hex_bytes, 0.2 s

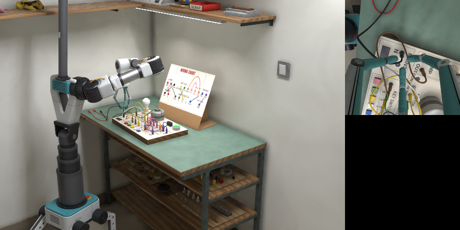R -329 1009 2951, 0 100 0, 92 0 39, 22, tips 0 -18 200, 15 9 200, -15 9 200. Base. Camera 1935, 0 34 94, 100 0 0

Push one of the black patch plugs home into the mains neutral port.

8937CA669800800800DE2800800800800800800800800800800800800
